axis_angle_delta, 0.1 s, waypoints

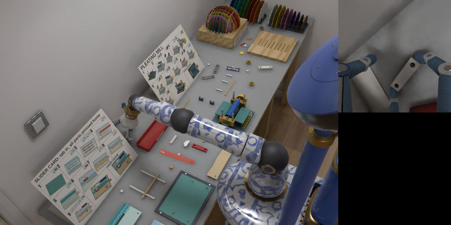R 784 -2 27, 36 18 -91, -82 -41 -41, 81, tips 0 -45 147, 44 24 147, -45 24 147. Base. Camera -65 696 1290, 42 -54 -73, -84 -53 -9

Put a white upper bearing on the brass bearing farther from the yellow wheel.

position: -0.1 0.0 0.1; gripper: 7.5; thumb: 0.0 1.4 0.0; index: 0.1 0.2 0.0; middle: -0.1 0.3 0.0
base: 0.0 0.0 0.0
